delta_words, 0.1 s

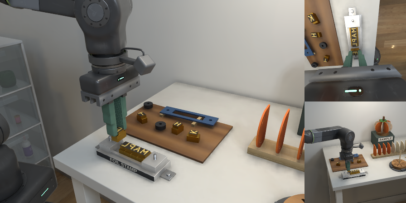R -83 276 466, 0 100 0, -58 0 -82, 17. Camera 1144, -2 43 90, 100 4 0

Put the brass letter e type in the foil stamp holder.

R down 3 tipaway 0 close 17
